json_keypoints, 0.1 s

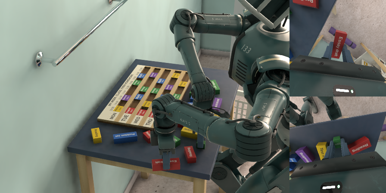R 258 137 24, -1 0 -100, 14 99 0, 20. L 370 329 89, 0 0 -100, -17 98 0, 29. Base. Camera 289 1384 983, 11 -84 -52, -99 -11 -3
{"right": {"points": [259.0, 136.2, 144.2, 254.9, 116.9, 24.2, 260.4, 156.4, 24.2]}, "left": {"points": [370.2, 329.2, 208.6, 365.4, 352.9, 88.5, 373.8, 305.0, 88.6]}, "base": [0.0, 0.0, 0.000]}

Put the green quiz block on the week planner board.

{"right": {"points": [259.1, 136.2, 151.2, 255.6, 121.9, 31.2, 259.8, 151.4, 31.2]}, "left": {"points": [370.1, 327.2, 208.6, 366.6, 345.5, 88.6, 372.5, 308.4, 88.6]}, "base": [-0.2, -0.1, 0.000]}
